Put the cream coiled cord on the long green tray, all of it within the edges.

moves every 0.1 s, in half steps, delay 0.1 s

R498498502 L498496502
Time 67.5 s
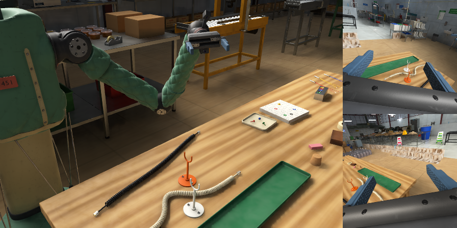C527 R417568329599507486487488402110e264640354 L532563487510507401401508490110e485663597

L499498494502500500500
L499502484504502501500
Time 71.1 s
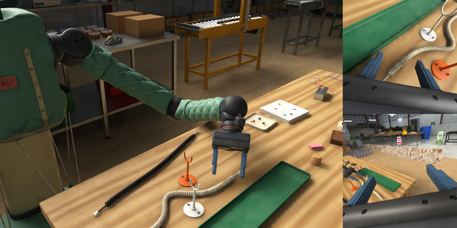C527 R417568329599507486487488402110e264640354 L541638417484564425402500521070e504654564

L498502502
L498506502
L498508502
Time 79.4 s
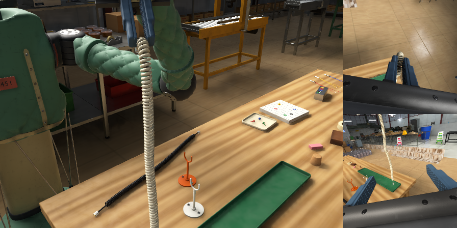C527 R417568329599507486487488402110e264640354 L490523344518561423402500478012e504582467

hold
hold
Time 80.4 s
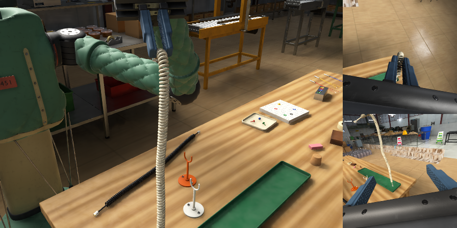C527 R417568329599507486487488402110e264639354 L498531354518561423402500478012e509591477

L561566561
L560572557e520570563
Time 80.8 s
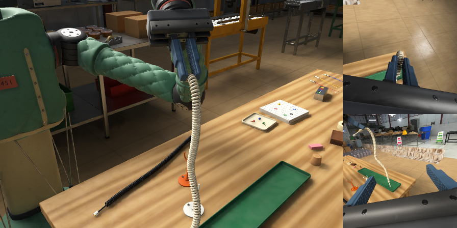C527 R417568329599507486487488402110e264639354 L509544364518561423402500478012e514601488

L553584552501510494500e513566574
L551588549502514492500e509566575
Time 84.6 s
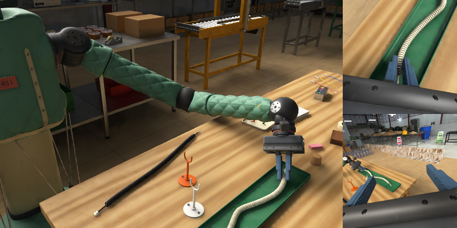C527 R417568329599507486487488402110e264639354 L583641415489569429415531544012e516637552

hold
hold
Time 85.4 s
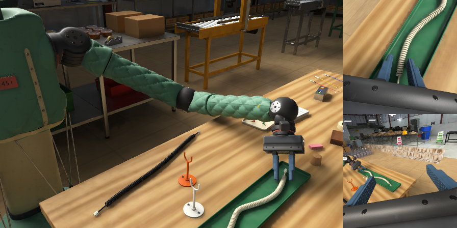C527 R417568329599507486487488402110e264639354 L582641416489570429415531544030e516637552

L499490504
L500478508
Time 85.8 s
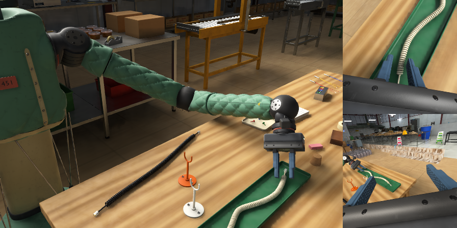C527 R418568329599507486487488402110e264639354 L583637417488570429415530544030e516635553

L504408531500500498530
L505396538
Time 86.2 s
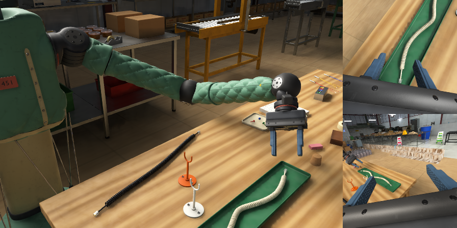C527 R417568329599507486487488402110e264639354 L584621423489570429416531544070e519629556

L503420527500500500514
L502440519
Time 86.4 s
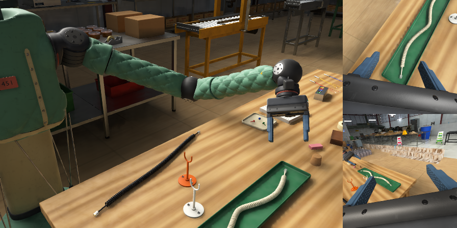C527 R417568329599507486487488402110e264640354 L584611426489570429415531544094e520626557

L500468512
L499486506
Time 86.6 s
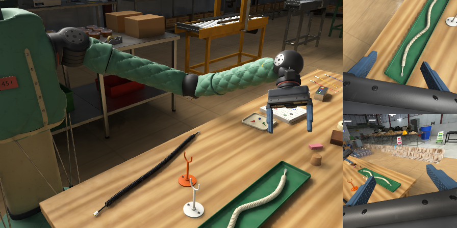C527 R417568329599507486487488402110e264640354 L584606428489570429416531544095e522623558

hold
hold
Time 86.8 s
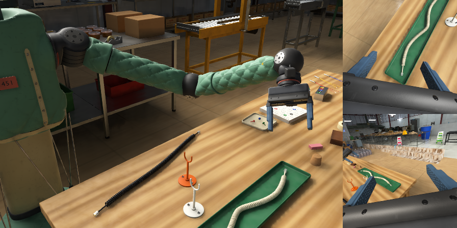C527 R418568329599507486487488402110e264640354 L585605428489570429415531544095e522622558

hold
hold
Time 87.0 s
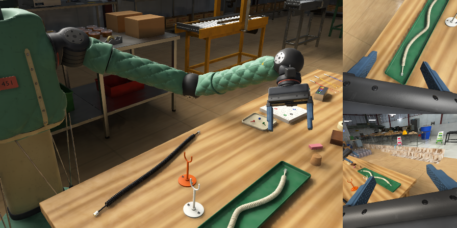C527 R418568329599507486487488402110e264640354 L585606428489570429415531544095e522622558

L498496502
hold
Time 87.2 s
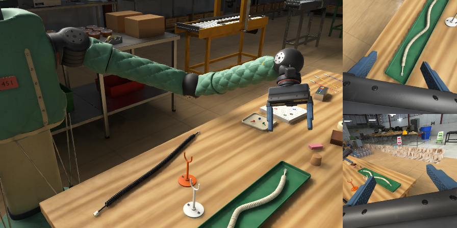C527 R418568329599507486487488402110e264640354 L585606428489570429415531544095e522622558

hold
hold
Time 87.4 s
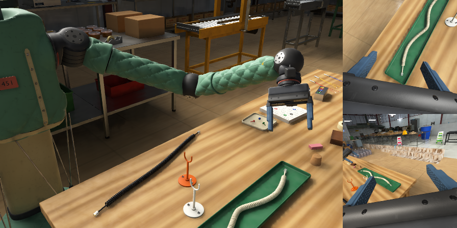C527 R417568329599507486487488402110e264640354 L585606428489570429416531544095e522622558

hold
hold
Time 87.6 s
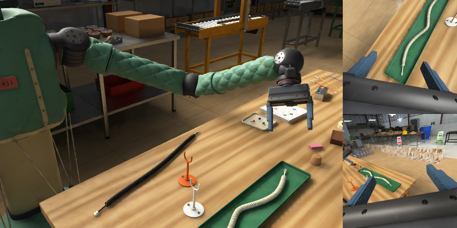C527 R417568329599507486487488402110e264640354 L585606428489570429416531544095e522622558

hold
hold
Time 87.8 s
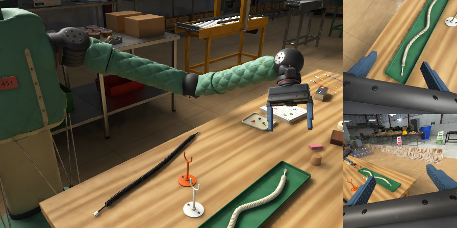C527 R417568329599507486487488402110e264640354 L585606428489570429416531544095e522622558

hold
hold
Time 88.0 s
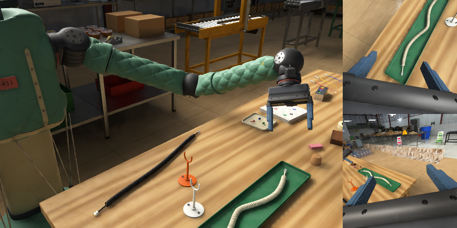C527 R417568329599507486487488402110e264640354 L585606428489570429416531544095e522622558

done
